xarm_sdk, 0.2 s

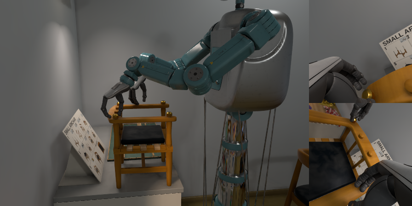R 465 -142 1106, -19 -10 -98, 85 49 -21, 30, tips 15 25 124, 24 70 125, 6 70 126. L 585 120 1108, 0 -1 -100, -91 -41 0, 32, tips 19 -20 125, 24 -69 125, 6 -67 125. Base. Camera 493 1166 1387, -8 -97 -22, -100 8 -1
right.set_servo_cartesian([464.7, -141.6, 1105.7, -167.8, -0.6, 119.8])
right.set_gripper_position(264)
right.move_thumb(15.0, 25.2, 124.5)
right.move_index(24.1, 69.7, 125.3)
right.move_middle(6.3, 70.3, 125.5)
left.set_servo_cartesian([584.8, 119.7, 1108.1, 179.7, -0.3, -65.5])
left.set_gripper_position(286)
left.move_thumb(19.2, -20.5, 124.8)
left.move_index(24.0, -68.6, 125.3)
left.move_middle(6.3, -66.9, 124.8)
base.move(0.0, 0.0, 0.0)

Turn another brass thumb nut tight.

right.set_servo_cartesian([462.6, -143.5, 1091.7, -165.8, -0.5, 119.7])
right.set_gripper_position(345)
right.move_thumb(15.2, 25.3, 124.5)
right.move_index(26.9, 86.5, 127.1)
right.move_middle(6.3, 71.3, 126.6)
left.set_servo_cartesian([581.7, 139.0, 1105.4, 179.7, 0.0, -65.3])
left.set_gripper_position(241)
left.move_thumb(14.8, -25.9, 124.1)
left.move_index(23.9, -68.2, 125.5)
left.move_middle(6.4, -67.7, 125.2)
base.move(0.1, 0.1, 0.0)
